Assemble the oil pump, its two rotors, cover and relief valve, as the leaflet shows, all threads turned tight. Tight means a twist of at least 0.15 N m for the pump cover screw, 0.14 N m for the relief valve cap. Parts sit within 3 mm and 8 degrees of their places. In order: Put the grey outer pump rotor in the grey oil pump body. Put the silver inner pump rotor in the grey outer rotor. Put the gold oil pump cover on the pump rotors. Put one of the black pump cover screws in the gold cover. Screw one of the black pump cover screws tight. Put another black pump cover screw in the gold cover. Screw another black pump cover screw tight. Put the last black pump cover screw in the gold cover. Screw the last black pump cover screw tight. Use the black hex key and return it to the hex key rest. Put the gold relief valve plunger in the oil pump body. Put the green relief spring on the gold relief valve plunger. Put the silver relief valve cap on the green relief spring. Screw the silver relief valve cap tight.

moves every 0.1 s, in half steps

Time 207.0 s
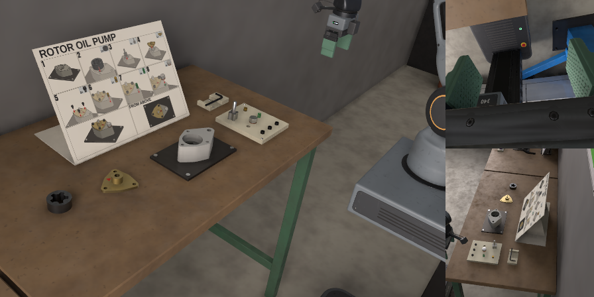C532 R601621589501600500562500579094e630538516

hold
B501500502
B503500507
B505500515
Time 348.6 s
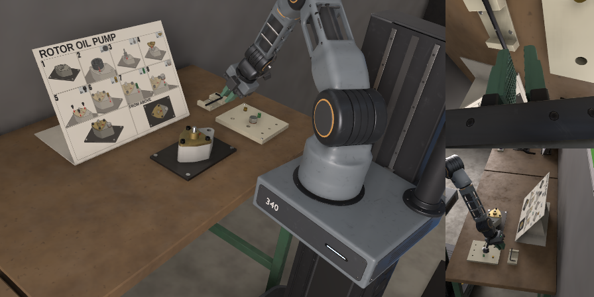C532 R524668586461587530566549443013e559560518

R499508508507492499500
hold
hold
R489504506
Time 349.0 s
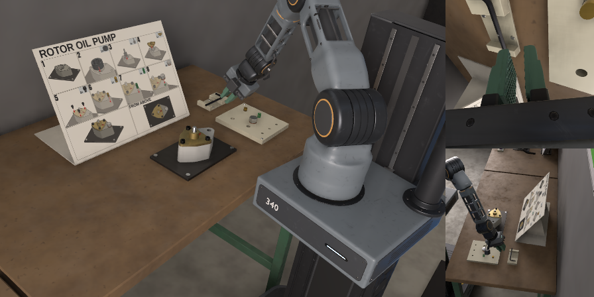C532 R524669587461587531568550447013e559561519

R479508515
R465520526
R460528533
R466532528
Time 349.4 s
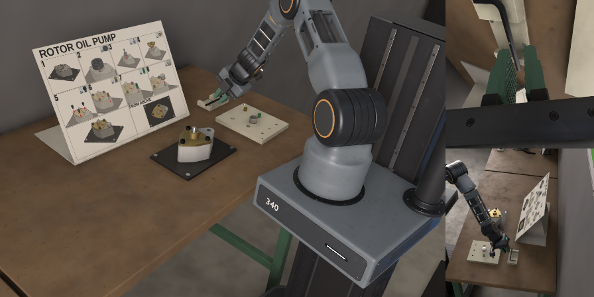C532 R518673592461587531568550446013e555568522

R475530520
R485524510
R491516505
R497506503
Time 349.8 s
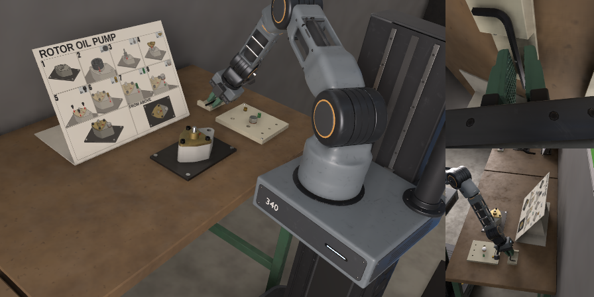C532 R514679595461587531568550446013e553574524

hold
hold
R500500500500500500487
hold
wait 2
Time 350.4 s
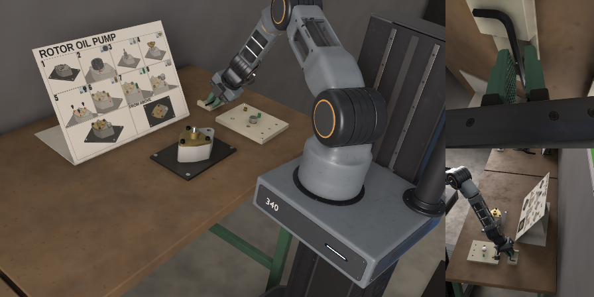C532 R514679595461587531568550446009e553574525

hold
hold
hold
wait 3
R500490500
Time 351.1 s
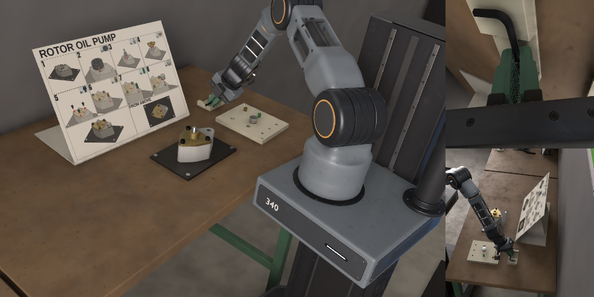C532 R514679595461587531568550447005e553574525

R500476497
R495458488494502502500
R488446473485508504500
R478446448472516507500
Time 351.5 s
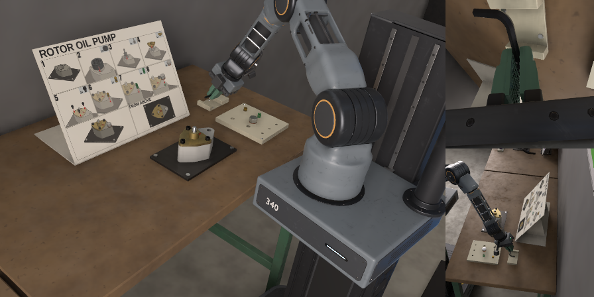C532 R513669591460588527564548440005e553568522

R467448426461522509500
R460454414448528509500
R456460409441532507500
R452466407438534507500
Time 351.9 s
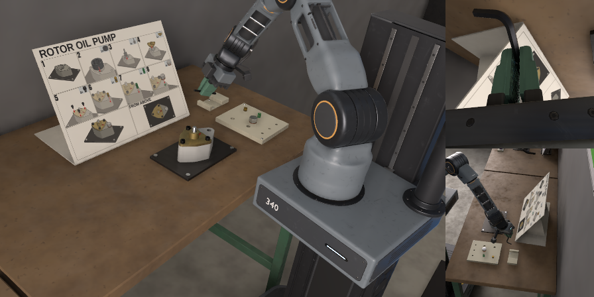C532 R504660573458591502546523414005e551559515

R449468407439534504500
R447470407438534500500
R445472408435534496500
R445476408435532494500
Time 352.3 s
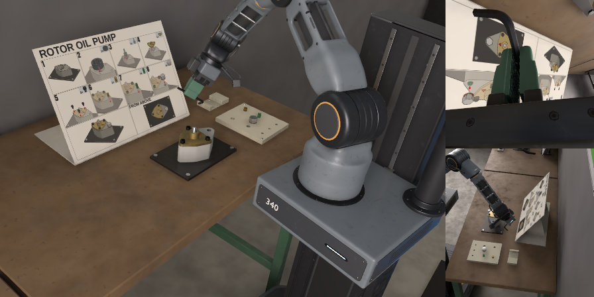C532 R495655556456586476525487404005e547556511

R445478408437530492500
R448480403436530488500
R459484399435528484500
R471492399436526482500
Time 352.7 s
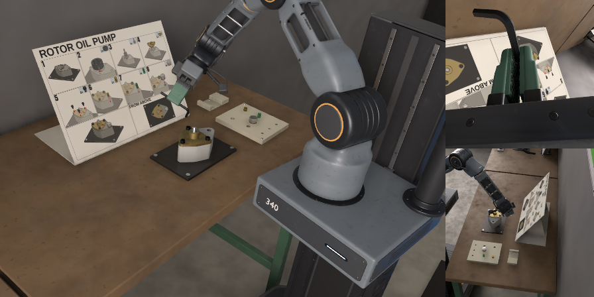C532 R484650533455571446498439421005e542557508

R483500400438524481500
R494512414444520479500
R502520436449516479500
R505524465465510485500
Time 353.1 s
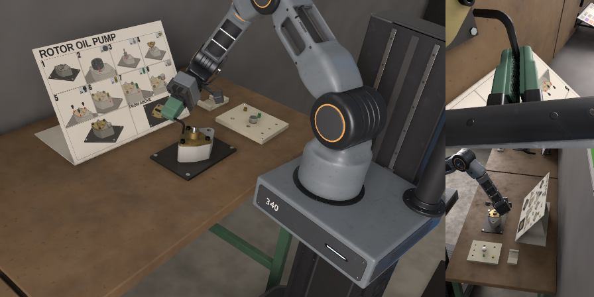C532 R483653517455554428478416451005e538560508

R503522487478506492500
R500512497489502496500
R500504500
hold
hold
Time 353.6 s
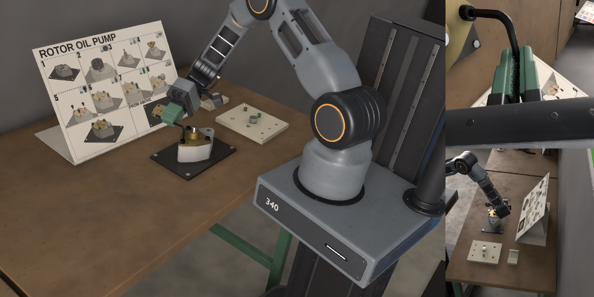C532 R483655517456550425475413457005e537564511

hold
R498504501500502500500
R498506504500504500500
R498506504
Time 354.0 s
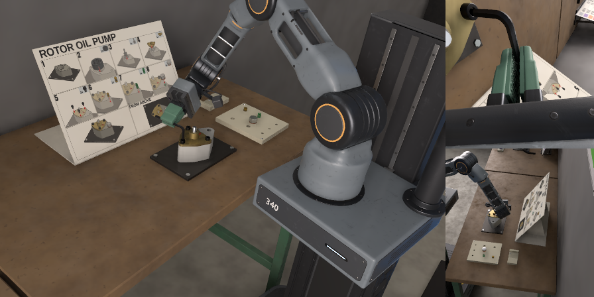C532 R483656517455550426474413458005e537565511

R500506503
hold
R502504499
R500502497
hold
R500502497
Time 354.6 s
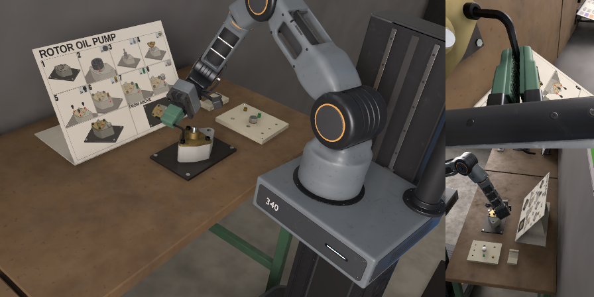C532 R483657517455550426474413458005e537565511

R502502496
R500504497
hold
hold
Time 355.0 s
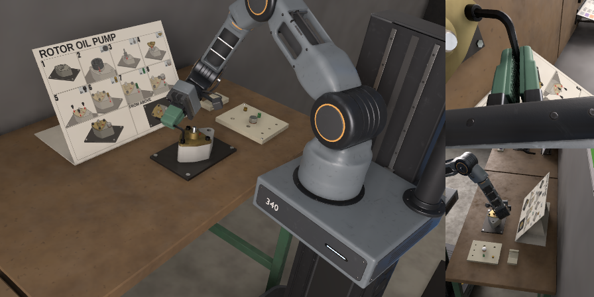C532 R483657517454550426474413457005e536565511

R500500500
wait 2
R500502500
R500502500500502500500
R503502503500510500500
R504500507500520500500
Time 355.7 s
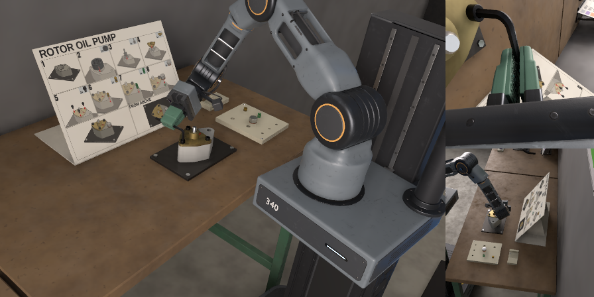C532 R483658517452550428473413458005e537565511

R506500511500528500500
R507500512500532500500
R509500511500530500500
R509500511500526500500
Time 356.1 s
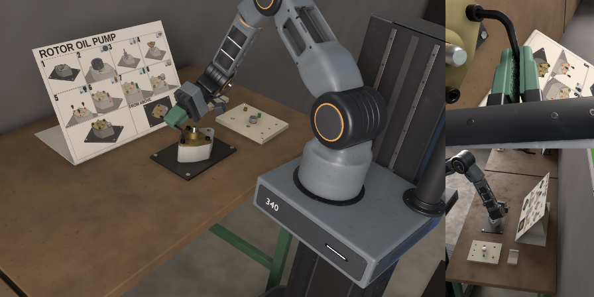C532 R485658519438550439465413465006e540561511

R506500508499516498500
hold
hold
R499500498500494500500
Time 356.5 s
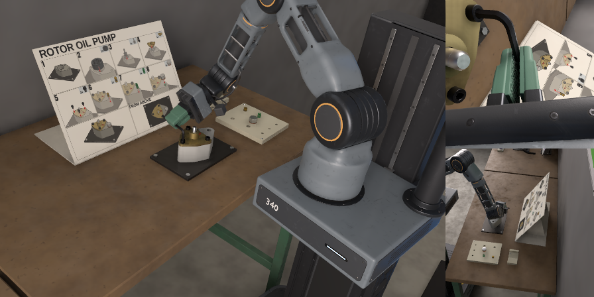C532 R485658520435550443463413467005e541560511

R497498497502486499500
R496498495500484497500
R496496495500486500500
R499488496
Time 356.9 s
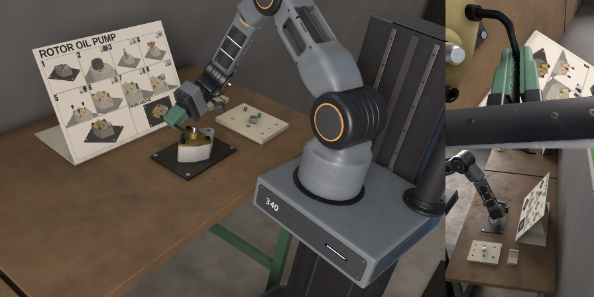C532 R484657519441550437466413463005e540562511

R501480502500496500500
R503472516500496500500
R504470533500496500500
R507478556500496500500
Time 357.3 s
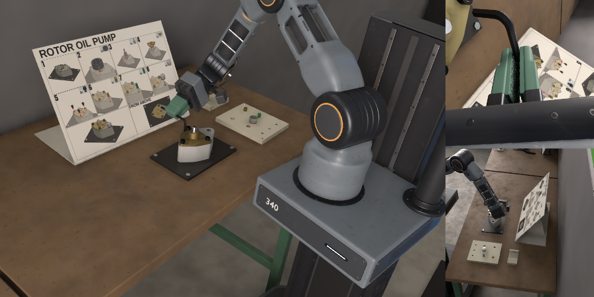C532 R485651524443550435467414462005e542560511

R509488568500494500500
R508504560
R506516545500496500500
R503522523
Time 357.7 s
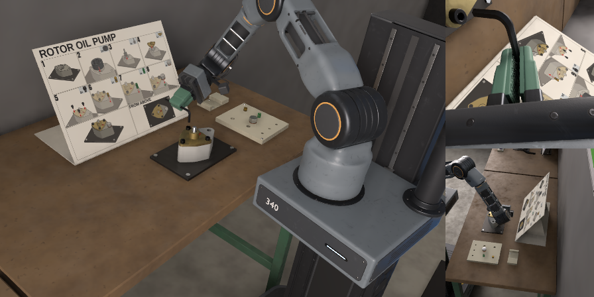C532 R486653535445550433468413461005e543566516

R499520508500498500500
hold
hold
R502500499
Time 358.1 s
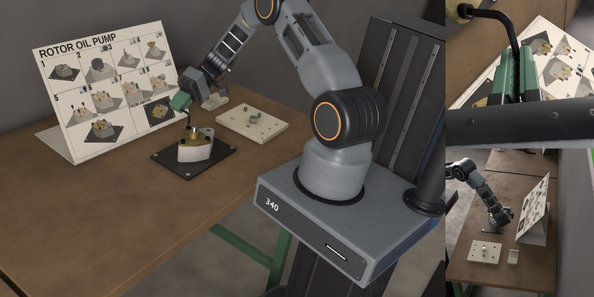C532 R486655536445550433468413461005e542569517

hold
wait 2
R500504500500502503500
R500508503
R500508503
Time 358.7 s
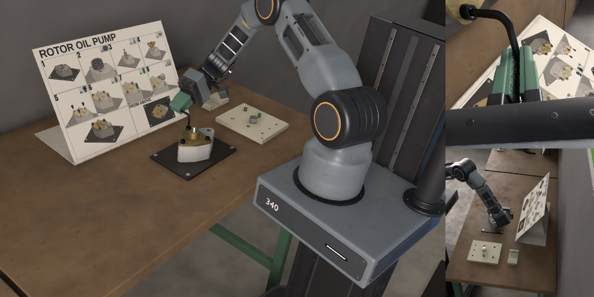C532 R486656536444549433469413461005e542570518

R500506500
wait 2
R500502500
R500502497
hold
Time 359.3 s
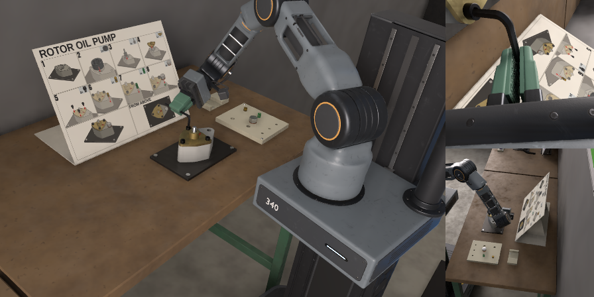C532 R486657536444549433469413462005e542570518

R500502497
hold
R502502499
R500504500
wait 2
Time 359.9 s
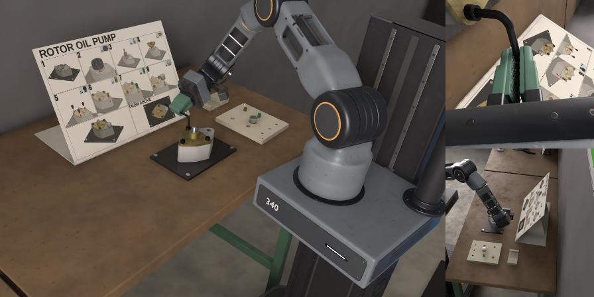C532 R486657536444549433469413462005e542571518

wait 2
R500500500
R500502500500502500500
R503502503500512500500
R506502508500522500500
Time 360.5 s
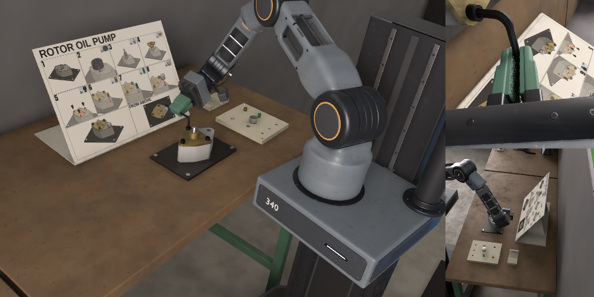C532 R487658536442549435468413462005e543570518

R509500511498530501500
R510500512498534501500
R510500510500532500500
R510500510499528498500
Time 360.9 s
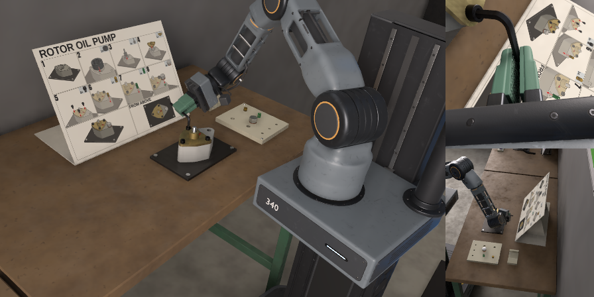C532 R488658538428549450461413471005e546565517

R508500506499516498500
hold
hold
R500500500499494498500
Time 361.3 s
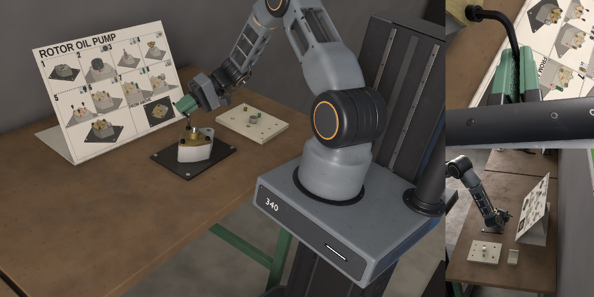C532 R489658538425549455459413474005e547564517

R496498498500486500500
R496498495500482500500
R496496495502486499500
R499488498500492500500
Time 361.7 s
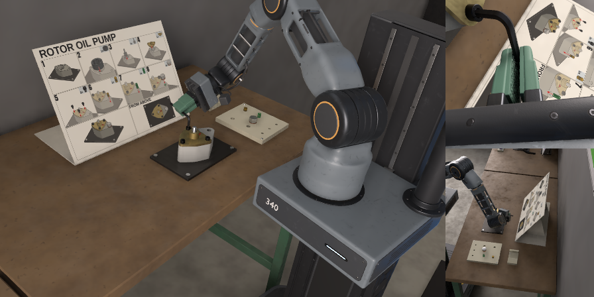C532 R488658538430549448461413470005e546566517

R503478497500496500500
R515472490500500500500
R530472480500504500500
R550478469500508500500
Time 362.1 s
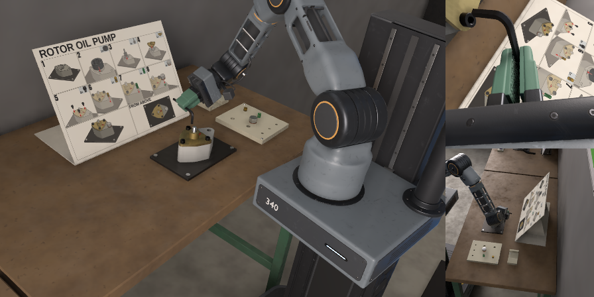C532 R491652536430549448461413469005e548560515

R561488460502510499500
R556504464502512499500
R541516474500512500500
R523520487500510500500
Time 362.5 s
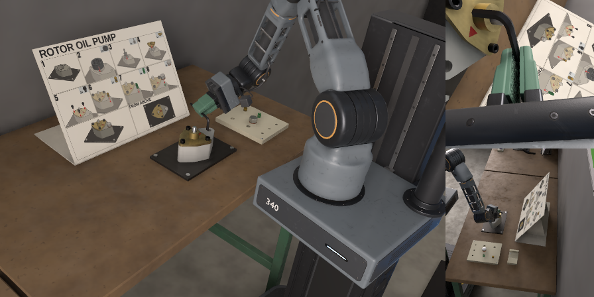C532 R502652529426550454459413472005e555554512

R507518496500508500500
R502512499
R500506500499502498500
hold
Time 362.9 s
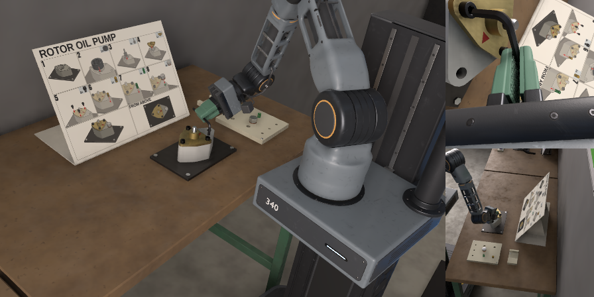C532 R503655528425550457457413474005e555555513

hold
hold
R498502501501502502500
R500506500503504500500
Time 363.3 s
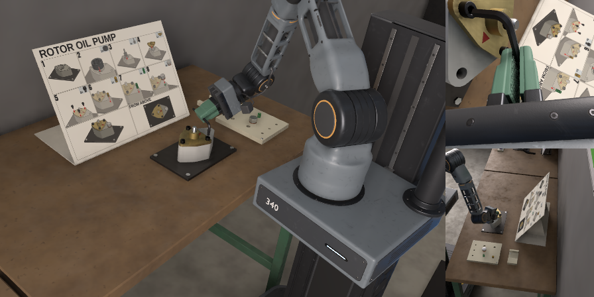C532 R503655528424550458457413474005e555555513

R500508500
R500506500500502500500
hold
R499502498
hold
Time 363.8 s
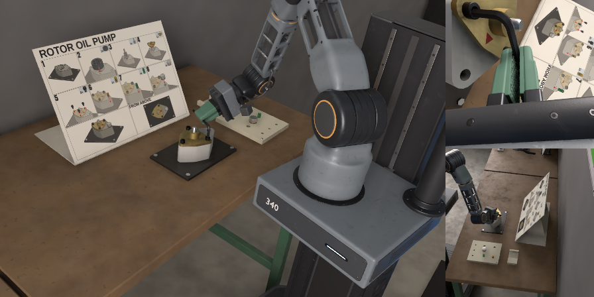C532 R503656528424550459457414475005e555555513

R500502497
R499502496
hold
R499502498
R500502500
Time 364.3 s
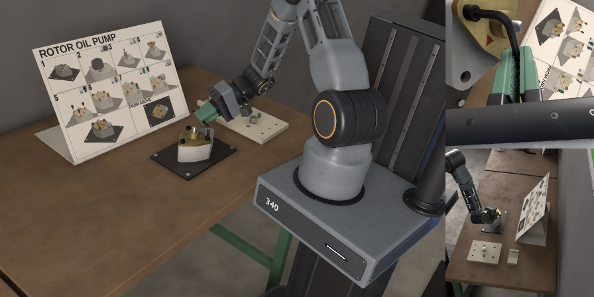C532 R503657528424550459457414474005e554555513

R500502500
hold
hold
R500502500
R500502500500502500500
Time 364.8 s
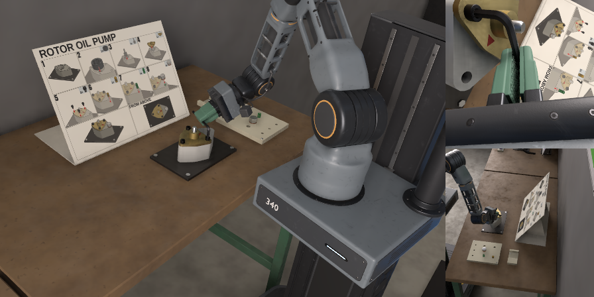C532 R503657528424550459457414474005e554556514

R504502502500510500500
R507500505500520500500
R511500507500528500500
R512500505500530500500
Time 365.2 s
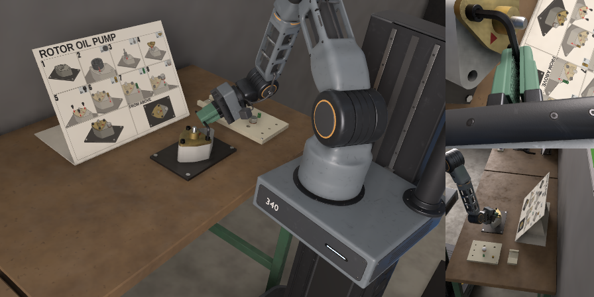C532 R505658528419550469454414480005e556554513

R512500505500528500500
R511500504499524498500
R508500504499516498500
R504500502
